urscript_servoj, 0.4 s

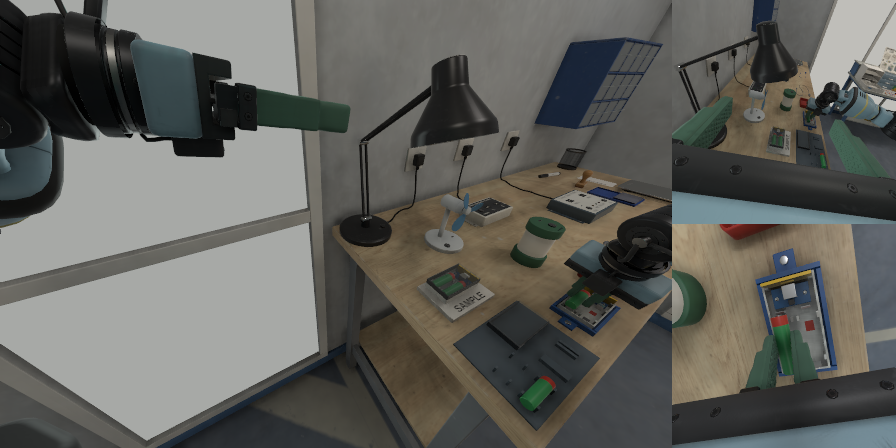R joints 113 51 -79 80 -110 85 77, 643 -397 39, 28 -13 -95, -73 -67 -12, 16. L joints 121 57 -45 134 75 -57 -136, 442 117 395, 68 -71 -17, -72 -70 2, 110. Torso joints 380. Base. Camera 210 23 423, 81 21 -55, 26 -97 0
servoj([1.9651, 0.8831, -1.3775, 1.3963, -1.9123, 1.4799, 1.3483]) # right
rq_move(217) # right
servoj([2.1074, 0.9898, -0.7842, 2.3402, 1.3132, -1.0011, -2.3662]) # left
rq_move(0) # left
set_torso([0.380])
set_base([0.000, 0.000, 0.0000])

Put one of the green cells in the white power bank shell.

servoj([1.9544, 0.8871, -1.3761, 1.3967, -1.9084, 1.4688, 1.3473]) # right
rq_move(255) # right
set_base([0.000, 0.000, -0.0003])
